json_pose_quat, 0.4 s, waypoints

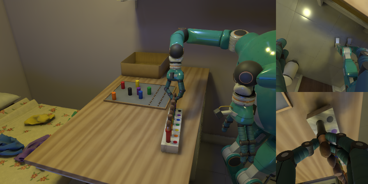R 468 -62 898, 8 25 -96, -79 61 9, 9, tips 0 -12 143, 12 14 145, -12 13 146. L 374 378 955, 0 0 -100, 0 -100 0, 126, tips 0 75 145, 12 -74 147, -12 -74 147. Camera 706 899 1411, -5 -90 -44, -100 8 -4
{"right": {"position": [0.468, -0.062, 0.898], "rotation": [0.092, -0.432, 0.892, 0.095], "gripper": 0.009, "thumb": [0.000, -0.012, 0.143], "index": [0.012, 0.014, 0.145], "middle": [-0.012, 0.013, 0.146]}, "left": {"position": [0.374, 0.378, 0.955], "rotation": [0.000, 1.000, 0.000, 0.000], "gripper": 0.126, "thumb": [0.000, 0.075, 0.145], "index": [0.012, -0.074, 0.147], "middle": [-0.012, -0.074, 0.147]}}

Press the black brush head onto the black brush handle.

{"right": {"position": [0.468, -0.064, 0.894], "rotation": [0.086, -0.431, 0.894, 0.091], "gripper": 0.010, "thumb": [0.000, -0.014, 0.144], "index": [0.012, 0.015, 0.145], "middle": [-0.012, 0.015, 0.146]}, "left": {"position": [0.375, 0.378, 0.954], "rotation": [0.000, 1.000, -0.001, 0.000]}}
